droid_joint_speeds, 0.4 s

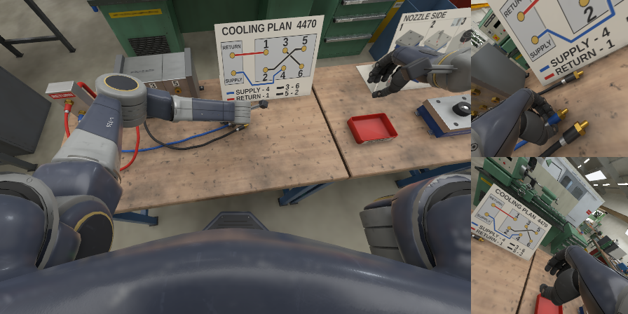R joints 88 68 -59 120 66 -81 19, 440 -358 1183, 21 0 -98, 98 -1 21, 26, tips 15 27 124, 21 67 125, 4 68 126, -12 68 121, -28 70 109. L joints 4 71 -112 69 39 -72 110, 545 16 875, 0 0 -100, -92 -40 0, 12, tips 15 -32 124, 21 -60 126, 4 -58 125, -13 -55 122, -27 -55 109. Torso joints 682. Base. Head 0 66. Camera 92 -2 1520, 41 0 -91, 0 -100 0

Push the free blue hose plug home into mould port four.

[0.01, 0.00, 0.00, 0.01, 0.00, 0.00, 0.00, 0.73, 0.000, 0.000, 0.000, 0.000, 0.000, 0.000, 0.000, 0.000, 0.000, 0.000, 0.000, 0.000, 0.000, 0.000, 0.000, 0.12, 0.21, 0.08, 0.28, 0.14, -0.20, -0.03, 1.00, 0.000, 0.000, 0.000, 0.000, 0.000, 0.000, 0.000, 0.000, 0.000, 0.000, 0.000, 0.000, 0.000, 0.000, 0.000, 0.000, 0.000, 0.000, 0.000, 0.00, 0.00]
